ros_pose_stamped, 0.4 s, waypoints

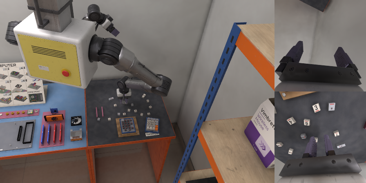R 291 -244 62, 0 0 -100, -41 91 0, 25. L 456 -118 517, 42 -53 -74, 78 62 -1, 94. Base. Camera -838 -524 1298, 71 12 -70, 23 -97 7
right_pose: {position: {x: 0.2915, y: -0.2436, z: 0.0619}, orientation: {x: 0.207, y: -0.978, z: -0.001, w: 0.000}}
right_gripper: {position: 0.0250}
left_pose: {position: {x: 0.4559, y: -0.1178, z: 0.5170}, orientation: {x: 0.403, y: 0.840, z: -0.161, w: 0.325}}
left_gripper: {position: 0.0940}
base: {forward: 0.0000, left: 0.0000, turn_left: 0.000}

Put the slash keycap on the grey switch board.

right_pose: {position: {x: 0.3233, y: -0.3025, z: 0.0337}, orientation: {x: 0.205, y: -0.979, z: 0.000, w: 0.000}}
left_pose: {position: {x: 0.4559, y: -0.1178, z: 0.5168}, orientation: {x: 0.403, y: 0.840, z: -0.161, w: 0.325}}
base: {forward: -0.0001, left: 0.0002, turn_left: 0.000}
